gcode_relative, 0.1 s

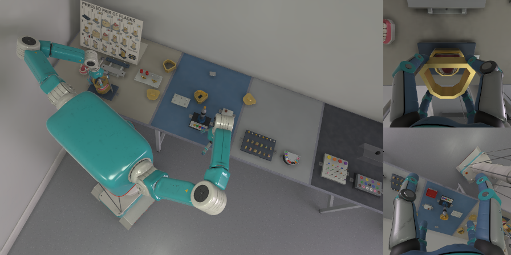R 338 -364 1282, 0 0 -100, 0 100 0, 126, tips 0 -73 123, 72 0 123, 0 72 123, -72 0 123. L 287 440 959, 0 -2 -100, 92 -40 0, 84, tips 0 52 124, 52 0 123, 0 -46 123, -46 0 123. Base. Camera -106 -476 2419, 35 19 -92, 66 -75 10

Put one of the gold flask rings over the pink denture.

T2 G91 G1 X0.2 Y0.6 Z-8.3 A0.0 B0.0 C0.0 S69.8
